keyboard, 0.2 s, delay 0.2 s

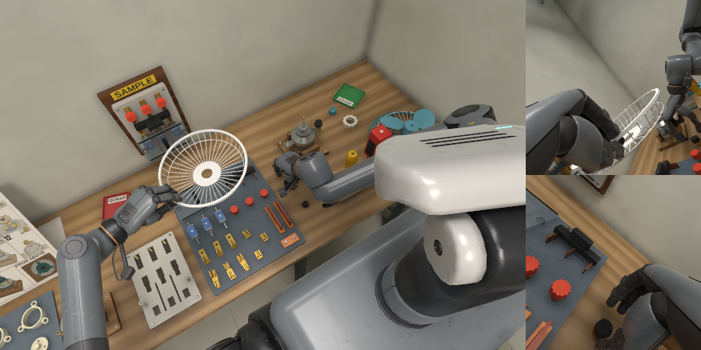R -3 876 484, 0 100 0, -50 0 87, 43, tips 16 17 123, 26 76 124, 6 77 124, -13 40 67. L -278 698 338, 43 73 53, -47 69 -56, 0, tips 17 -42 123, 24 -54 124, 6 -51 124, -14 -43 57. Base. Camera 928, -8 87 50, 100 9 0

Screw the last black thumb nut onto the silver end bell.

R> f2 x28 thumb 0 5 0 middle 0 -1 0
